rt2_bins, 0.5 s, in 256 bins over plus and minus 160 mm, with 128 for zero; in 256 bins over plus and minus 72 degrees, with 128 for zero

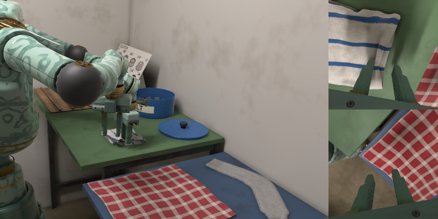R 328 -293 137, 0 0 -100, 87 -49 0, 30. L 443 -136 29, 0 0 -100, 3 -100 0, 32. Base. Camera 3 -1179 537, 47 82 -32, 88 -48 7

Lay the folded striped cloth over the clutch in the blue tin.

0 128 128 128 128 128 128 184 129 141 172 128 128 128 140 128 128 128
